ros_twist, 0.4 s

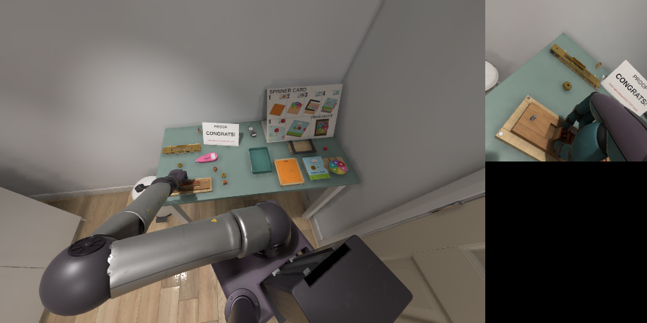R 481 181 41, 1 -1 -100, 90 -44 2, 10, tips 15 29 124, 15 63 126, 7 45 63, -10 41 56, -22 42 51. Base. Head -32 56. Camera 2 118 793, 47 -30 -83, -53 -85 0

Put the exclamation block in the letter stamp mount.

twist: {linear: {x: 0.001, y: 0.000, z: 0.001}, angular: {x: 0.00, y: 0.00, z: 0.00}}
gripper: {position: 0.017}
thumb: {thumb_x: 0.000, thumb_y: -0.007, thumb_z: 0.000}
index: {index_x: 0.000, index_y: 0.010, index_z: 0.000}
middle: {middle_x: -0.002, middle_y: 0.000, middle_z: 0.018}
ring: {ring_x: 0.001, ring_y: -0.002, ring_z: 0.019}
little: {little_x: 0.000, little_y: -0.004, little_z: 0.016}
cmd_vel: {linear: {x: 0.000, y: 0.000}, angular: {z: 0.000}}
head: {pan: 0.00, tilt: 0.00}
